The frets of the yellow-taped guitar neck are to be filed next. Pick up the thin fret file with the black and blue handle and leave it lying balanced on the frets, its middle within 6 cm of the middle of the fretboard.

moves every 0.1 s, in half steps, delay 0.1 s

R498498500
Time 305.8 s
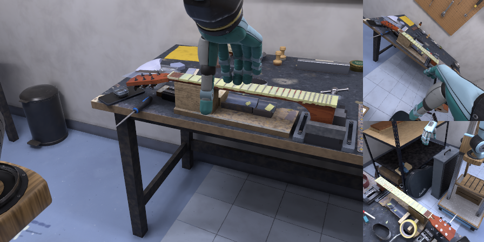C530 R517557371500600500543500590096t515488623i521606624m504606625r487607622l472604602e426457349

R496508511502504502500t500503501i500497501m500496500r500496500l500497501
R491522531505510505500t500507501i500493501m500493500r500493500l500495503
R487542559508516510500t500510501i500490501m500490500r500490500l500493504
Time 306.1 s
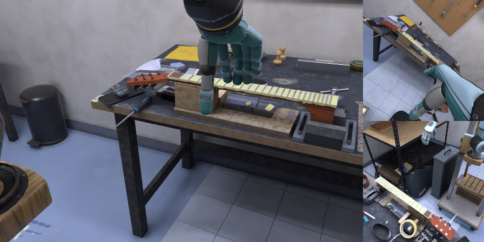C530 R517557372500600500543500590096t515488623i521605624m504606625r487606622l472604603e426457349

R482558582512524513500t500511500i500489500m500489500r500490500l500494503
R481572600513528515500t500511500i500490500m500489500r500489500l501494503
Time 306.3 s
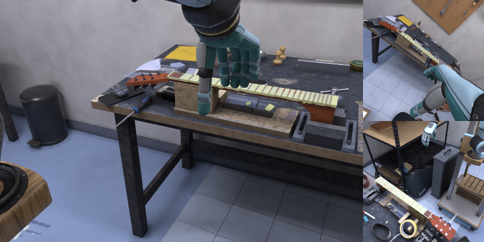C530 R516559375498600502546499589089t515495624i521598626m504600625r488600622l472600605e427457350

R477580610517532518500t500511500i500490500m500489500r500489500l501494503
R475582615517534518500t500511500i500489500m500489500r500489500l500492503
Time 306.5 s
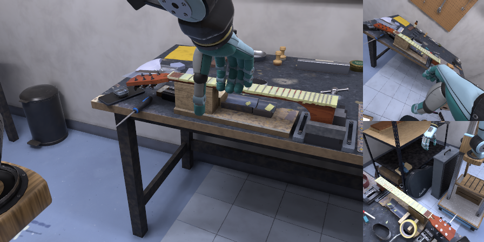C530 R515565383494600506553498585076t515501624i521592625m504593625r488593622l472596607e430458351

R472582619515536516500t500511500i500489500m500489500r500489500l500491502
R469578624509538514500t500511500i500489500m500489500r500489500l500491501
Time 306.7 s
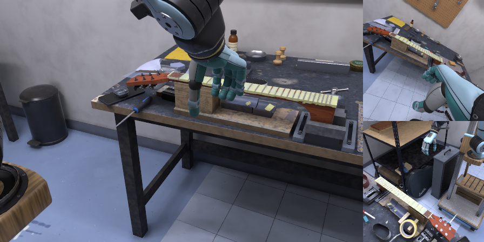C530 R513571392489599511560498580063t515508624i521585626m504586625r488586622l473591609e434458354

R465574625505540515500t500503500i500498500m500499500r500494500l500492499
R462568629501542516500t501515498i500492499m500496499r500495500l500492498
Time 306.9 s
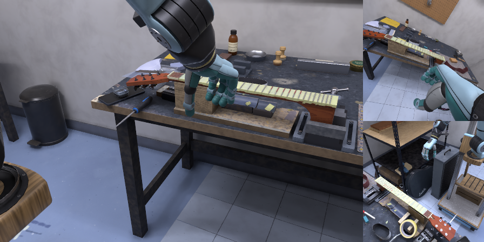C530 R511578402486598516568498573049t515514624i521579626m504579625r488579622l473584611e438459358

R460562630497544516500t500499500i500498500m500498500r500499500l499507499
R459554632492544517500t500502500i500496500m500495500r500497500l500506500
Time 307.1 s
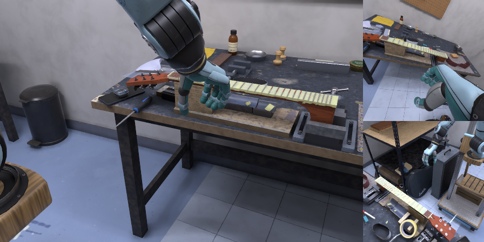C530 R508584412484597518576501565045t515517624i521577625m504579625r488576622l473578609e441460363

R455548634488546520500t500503500i500497500m500499500l500501500
R453544633486546519500t501518496i500491498m500496499l500492500
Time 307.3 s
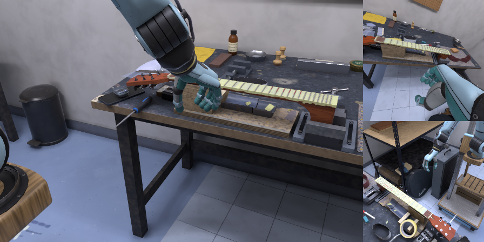C530 R505588423482597518583505556040t515519624i521574625m504576625r488575622l472585610e444461368

R449540632486546519500t500499500i500499500m500499500l500499500
R443538631488548518500t499495501i500503501l500496500e497530600
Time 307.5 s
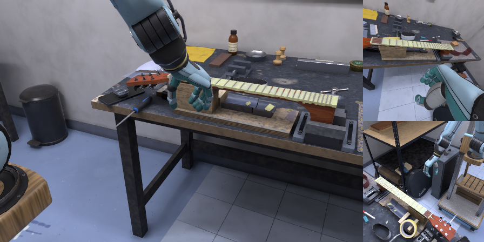C530 R501592433478596517589512544032t516525623i521570625m504575625r488574622l473580609e445463375

R440536628491548514500t499490502e486532603
R435534623494550509500e464534609
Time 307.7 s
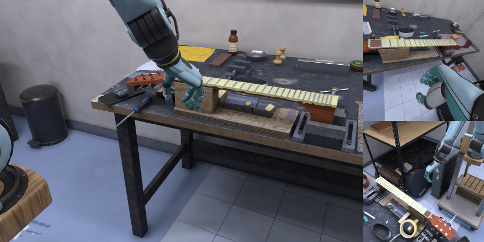C530 R497596444475595516593519532033t515524624i521571625m504574625r488574622l472580610e445465383

R431532614498550502500e444536611
R426530605501548496500e424538608
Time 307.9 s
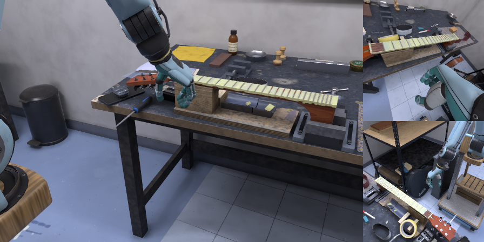C530 R492599454474595518596523519038t515521624i521573626m504574625r488574622l472577609e444468391

R422530598502548490500e408542605
R418530595501548484500e401546601
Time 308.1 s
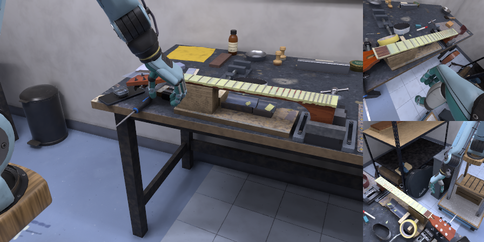C530 R486601463477595521597523505038t515520624i521573626m504574625r488574622l472576609e439471400

R414530594502550482500e399554597
R416534595502550480500e406564596
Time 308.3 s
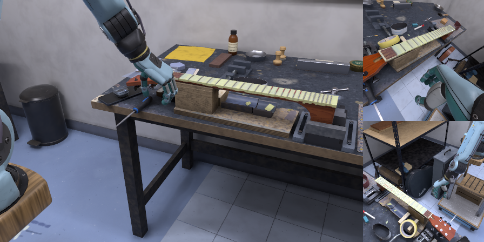C530 R480604470482596524598520493038t515520624i521573626m504574625r488574622l472576609e431474408

R417544599502550482500
R425554601501546484500
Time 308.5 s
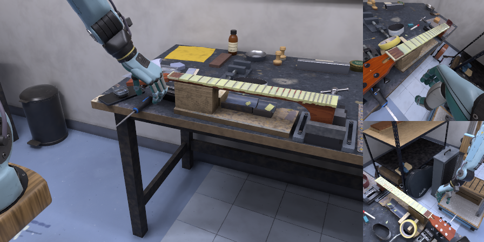C530 R474606478491596526597515479038t515520624i521573626m504574625r488574622l472576609e424479415

R436562597502540490500
R453562584503532495500
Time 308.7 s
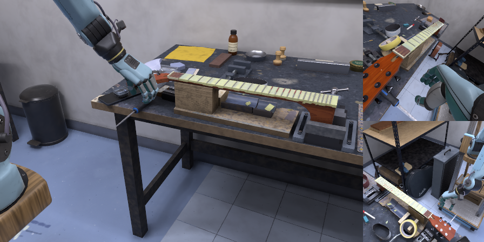C530 R468610486499596527594510467038t515520624i521573626m504574625r488574622l472576609e417485423

R467554567502524498500
R480540547502518498500
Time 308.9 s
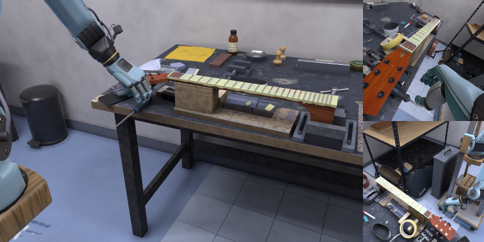C530 R464616494504596527590508457038t515520624i521573626m504574625r488574622l472576609e414493430

R488522528
hold
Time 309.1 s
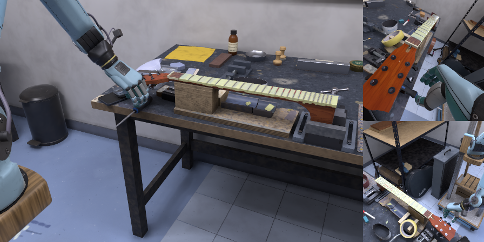C530 R462620498506596527587508452038t515520624i521573626m504574625r488574622l472576609e413498435

hold
hold
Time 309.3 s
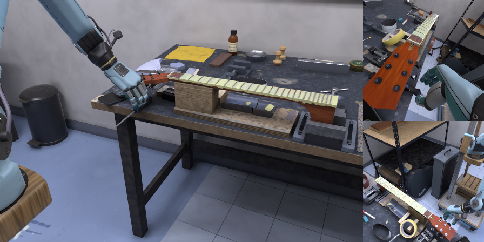C530 R462621500507596528587508451038t515520624i521573626m504574625r488574622l472576609e413500436

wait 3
R501494496
hold
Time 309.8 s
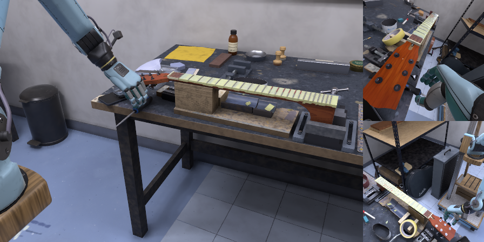C530 R461621500507596528586508450038t515520624i521573626m504574625r488574622l472576609e413500436

hold
hold
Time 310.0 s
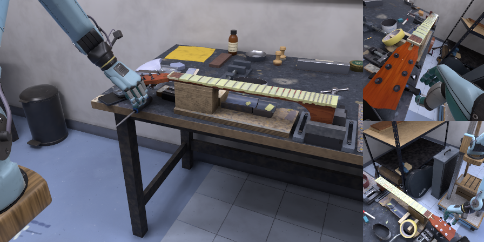C530 R462621500507596528586508450038t515520624i521573626m504574625r488574622l472576609e413500436

hold
R503516503t500503500i500497499m500497500r500497500l500498500
R504536509t500504500i500496499m500499500l500496500
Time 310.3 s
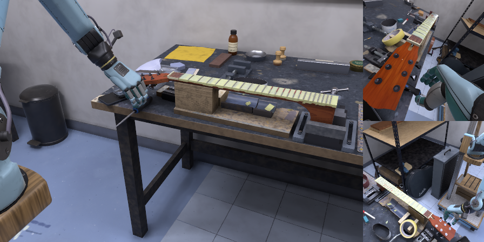C530 R462621500507596528586508450038t515520624i521573626m504574625r488574622l472576609e413499436

R505550513t501513498i500492499m500497500
R505550513t500501500i500499500l500499500
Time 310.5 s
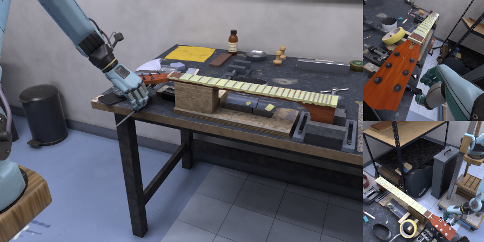C530 R462624501507596528586508450033t515523624i521570625m504572625r488571622l472574609e413501437

R504540511t501506499i500498500m500497500l500499500
R503528507t500495501i500503500m500499500
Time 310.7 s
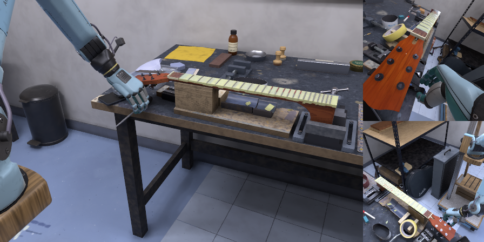C530 R462628502507596528586508450026t515528624i521568625m504571625r488571622l472573609e413505439

R501516504
hold
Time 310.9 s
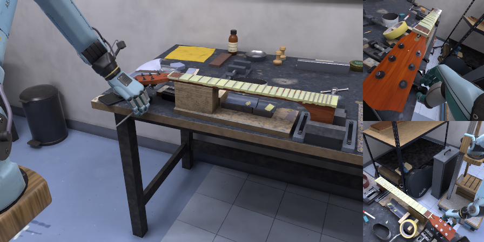C530 R463630503507596528586508450027t515527624i521569625m504570625r488571622l472572610e413507441

hold
hold
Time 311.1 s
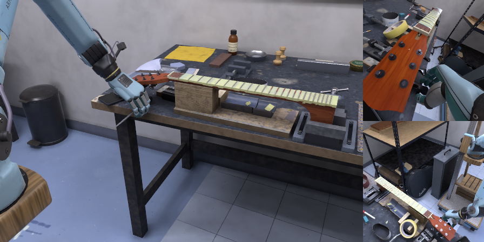C530 R463631503507596528586508450030t515524624i521570625m504570625r488571622l472572610e413508442

hold
Rt500503500i500498500m500497500r500496500l500497500
Rt500505500i500495500m500495500r500495500l500495500
Ri500491500r500495500
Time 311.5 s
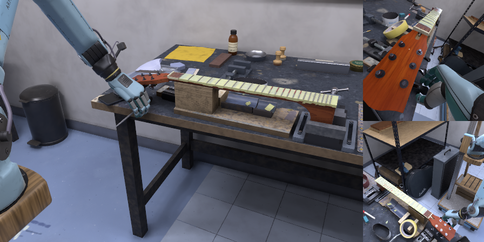C530 R463631503507596528586508450030t515524624i521570625m504569625r488570622l472572610e413508442

Rt500504500i500497500m500495500r500495500l500495500
Rt500504500i500496500m500495500r500495500l500495500
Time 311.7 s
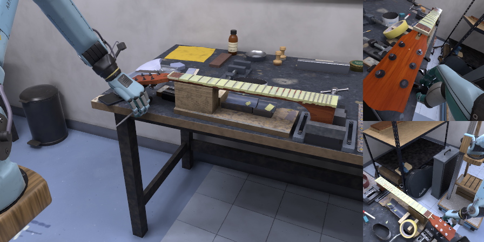C530 R463631503507596528586508450022t515528624i521565625m504566625r488566622l472568610e413508442

Ri500497500
Rt500506498i500498499m500499499r500496500l500496500
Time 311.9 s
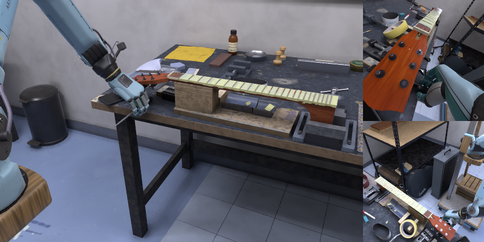C530 R463631503507596528586508450019t515529624i521564625m504564625r488563622l472565610e413508442

Rt501518494i500493498m500496498
Rt503528488i499488495m500493496
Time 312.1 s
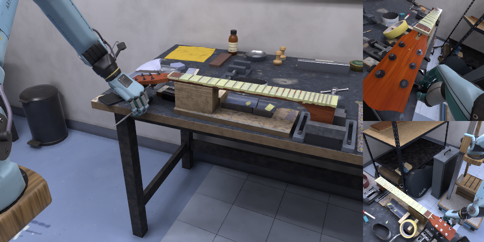C530 R463631503507596528586508450018t516530625i521562625m504563626r488561622l472563610e413508442

Rt503527489i499486495m500491496
R499492496t503526489i499484494m501489496e507492495
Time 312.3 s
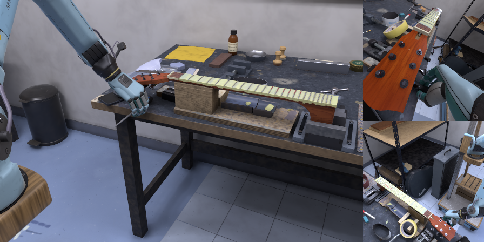C530 R463631503507596528586508450015t516534623i521562625m504564625r488560622l472562610e413508442

R496484489t502526489i500482494m501488496r500499500l500499500
R489476475m501488495r500498500l500498500
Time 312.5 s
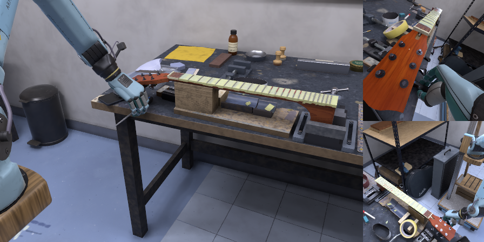C530 R463631503507596528586508450013t516535623i520562625m504564625r488559622l472561610e413508442

R479472455t502524490i499483494m500488495
R470468428500498500500t502523491i498485494m500489495
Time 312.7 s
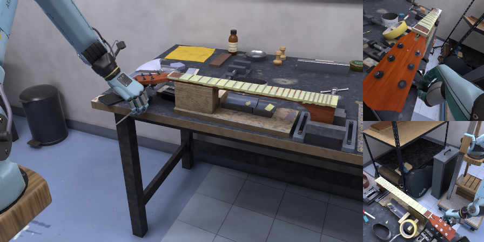C530 R462630502507596528586508450013t516535623i522562625m504564626r488559622l472561610e413506441

R464464402t502520492i499487495m500490496
R470448391500490502500t501518493
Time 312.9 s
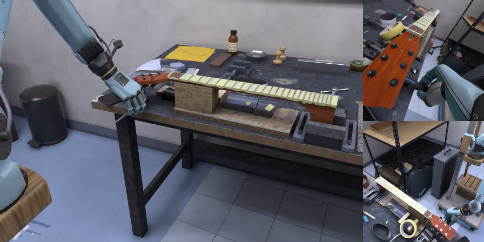C530 R461628499507596528586508450013t516534623i521562625m504564625r488558622l472560610e411503438

R490424396499482504500i500488496e496402413
R522404415497470505500t501518494m501491497
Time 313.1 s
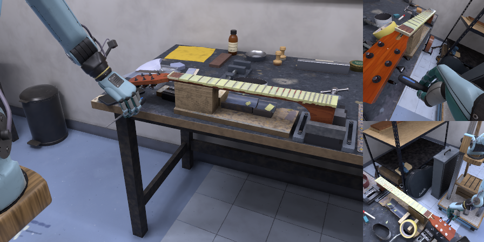C530 R457625489506596528587509452013t516534623i521561625m504563625r488558622l472560610e408497433

R552396440496460507500t501517494i499489496
R575400463494452509500
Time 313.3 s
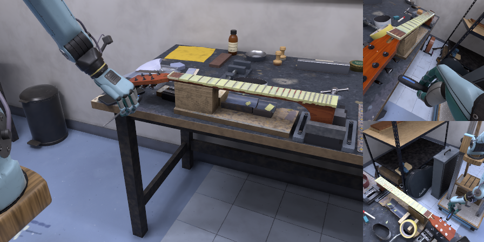C530 R457620483504596528589509456014t516534623i521561625m504563625r488558622l472560610e408489426

R588408480494450509500t501517494
R596418492494448507500i500490497m500492497
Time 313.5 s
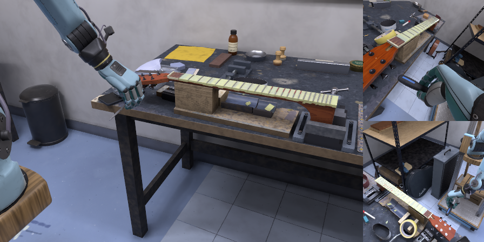C530 R461612479499596527593511466014t516533623i521561625m504563626r488558622l472560610e414481418

R598426499495448505500
R600436503495448503500
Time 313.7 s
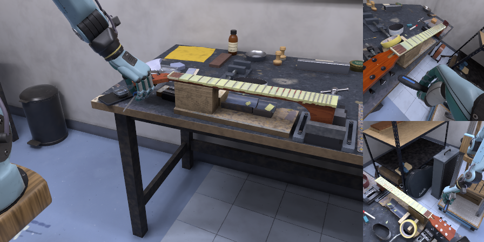C530 R470603477491597524598513482014t516533623i521561625m504563626r488558622l472560610e421477412

R599446505495448503500
R599456507497448503500
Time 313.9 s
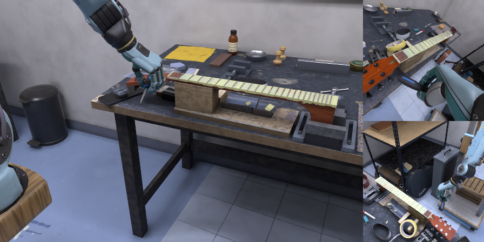C530 R478598477487597521599514496014t516533623i521561625m504563626r488558622l472560610e428474408

R598464509498448502500t501516495
R596470510498450502500
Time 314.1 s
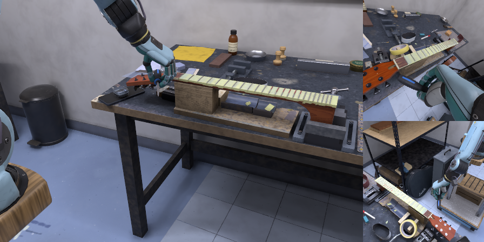C530 R483595478484597518599515507014t516533623i521561625m504563626r488558622l472560610e435473404

R596476512500450500500
R596480512500450498500
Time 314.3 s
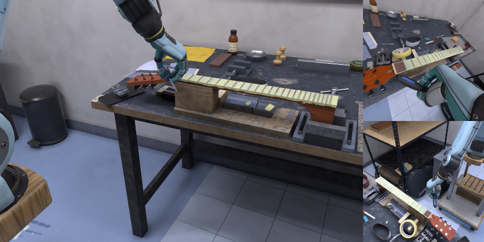C530 R493592479480597514596516524014t515533624i521561625m504563626r488558622l472560610e443473401

R596484512502448498500t501515495i499491497
R594488512504448499500
